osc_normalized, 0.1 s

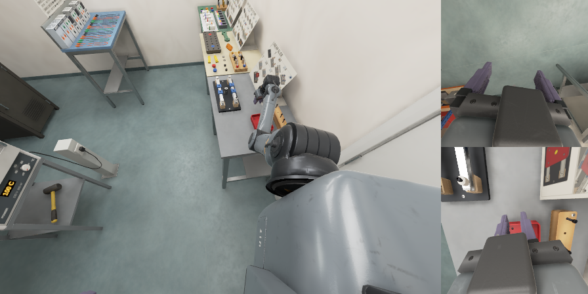R 97 -858 970, 17 -30 -94, -87 -49 0, 27. L 579 275 968, 0 0 -100, 0 -100 0, 94. Base. Head -77 60. Camera 175 -65 1673, 11 -49 -87, -98 -22 0

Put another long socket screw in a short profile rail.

[-0.136, 0.034, 0.006, -0.004, -0.003, 0.039, 0.42, 0.000, 0.000, 0.000, 0.000, 0.000, 0.000, -1.00, 0.000, 0.000, 0.000, 0.000, 0.000]
